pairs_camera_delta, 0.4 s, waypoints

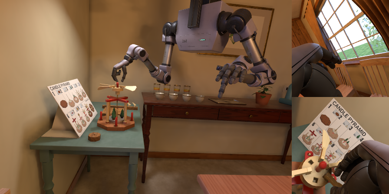R -174 -112 1057, -4 97 22, -94 4 -33, 19, tips 15 30 124, 22 64 125, 5 64 125, -11 40 66, -27 38 59. L 276 -34 587, -52 82 -24, 35 46 82, 96, tips 15 12 123, 26 -105 124, 5 -106 125, -16 -106 122, -40 -102 103. Base. Camera 406, 7 -98 -20

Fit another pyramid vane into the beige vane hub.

R: position x=+39 y=+23 z=+49 rotation rx=+2.5 ry=-25.6 rz=-4.8 grip=+1 thumb thumb_x=+0 thumb_y=+0 thumb_z=+0 index index_x=+0 index_y=+0 index_z=+0 middle middle_x=+0 middle_y=+0 middle_z=+0 ring ring_x=+0 ring_y=+0 ring_z=+0 little little_x=+0 little_y=+0 little_z=+0 | L: position x=+0 y=+0 z=+0 rotation rx=+0.0 ry=+0.0 rz=+0.0
